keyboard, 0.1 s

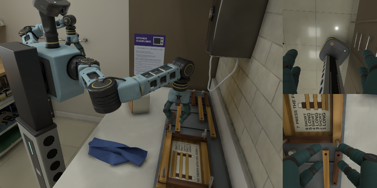R 157 439 667, 0 100 0, -98 0 22, 29, tips 19 -23 131, 19 23 131, -19 23 131, -19 -22 131. L -459 341 1284, 0 100 0, 99 0 -17, 112, tips 19 66 131, 19 -66 131, -19 -66 131, -19 66 131. Base. Camera 563, 1 45 90, 100 -2 0

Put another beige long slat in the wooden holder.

R> d7 f2 w19
